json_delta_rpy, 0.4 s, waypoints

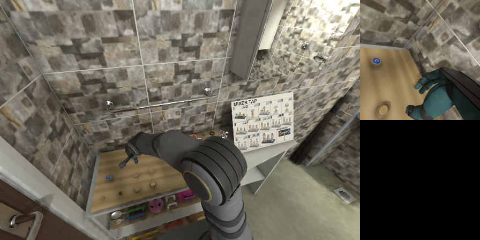R 467 236 111, 0 0 -100, 90 43 0, 33, tips 13 16 104, 20 62 105, 5 62 105. Camera 22 136 668, 75 -21 -63, -27 -96 0

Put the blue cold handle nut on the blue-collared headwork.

{"arm": {"position": {"x": -8.0, "y": 134.7, "z": -53.7}, "rotation": {"roll": 0.4, "pitch": 0.1, "yaw": 24.4}, "thumb": {"thumb_x": -0.1, "thumb_y": 0.0, "thumb_z": -0.1}, "index": {"index_x": 0.0, "index_y": -0.1, "index_z": 0.0}, "middle": {"middle_x": -0.7, "middle_y": 0.6, "middle_z": -0.2}}}
